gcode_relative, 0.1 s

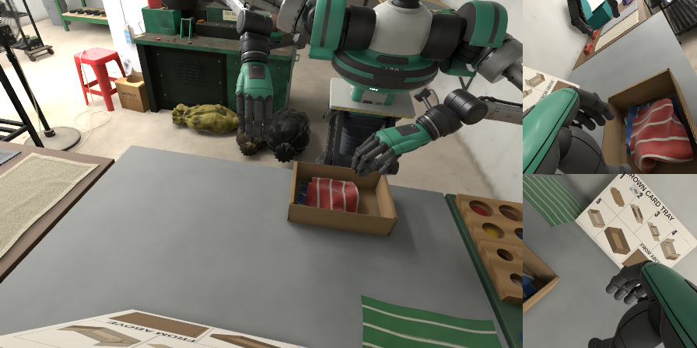R 444 -324 1012, 10 2 -99, 97 24 10, 60, tips 15 9 125, 21 85 125, 4 84 126, -13 85 122, -28 87 109. L 439 -58 938, 8 -23 -97, -30 92 -25, 60, tips 15 -9 124, 21 -84 125, 4 -84 125, -12 -85 121, -28 -87 109. Base. Camera 1013 -240 1357, -76 -10 -65, -17 98 5

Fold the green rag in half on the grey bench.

T2 G91 G1 X0.1 Y-2.4 Z-0.1 A0.0 B0.0 C0.0 S60.3
M100 (base) -0.4 2.4 0.0
